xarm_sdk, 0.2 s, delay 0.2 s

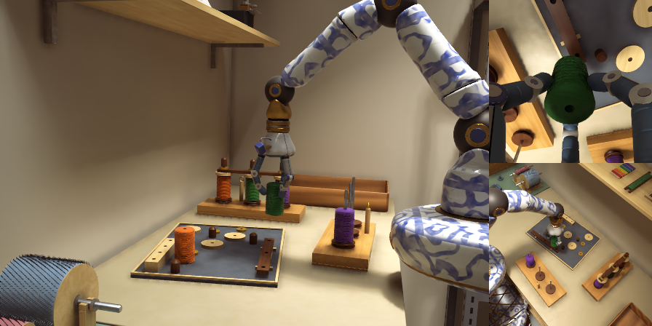R 515 -93 941, 1 0 -100, 71 -70 1, 41, tips 0 -29 146, 24 14 146, -25 14 146. Base. Camera 258 1121 1189, 27 -95 -14, -96 -27 2
arm.set_servo_cartesian([514.6, -92.6, 940.9, 179.7, -0.4, 45.4])
arm.set_gripper_position(244)
arm.move_thumb(0.0, -29.0, 145.9)
arm.move_index(24.2, 14.0, 145.9)
arm.move_middle(-24.6, 14.3, 146.3)
base.move(0.0, 0.0, 0.0)

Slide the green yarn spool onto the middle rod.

arm.set_servo_cartesian([440.2, -129.4, 993.8, 180.0, 0.0, 45.3])
arm.set_gripper_position(158)
arm.move_thumb(0.0, -19.6, 142.9)
arm.move_index(11.9, 7.4, 141.1)
arm.move_middle(-11.2, 6.8, 141.0)
base.move(0.2, 0.0, 0.0)
